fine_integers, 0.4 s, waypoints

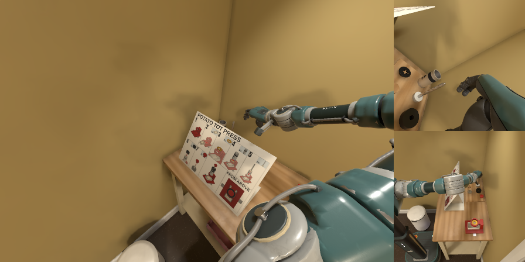R 333 -654 226, 22 -41 -89, 93 -19 32, 75, tips 15 2 125, 24 91 125, 7 92 125, -10 40 66, -21 39 60. Base. Camera 112 -64 646, 57 -52 -64, -68 -73 0
33290,-65424,22634,21172,16224,-1049,7463,1528,203,12469,2380,9149,12532,654,9183,12529,-956,4050,6596,-2089,3909,5977,0,0,0

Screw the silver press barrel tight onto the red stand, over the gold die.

48547,-68140,20013,24236,12950,744,7473,1500,173,12462,2378,9134,12530,652,9201,12530,-958,4046,6578,-2064,3912,5982,-1,5,2
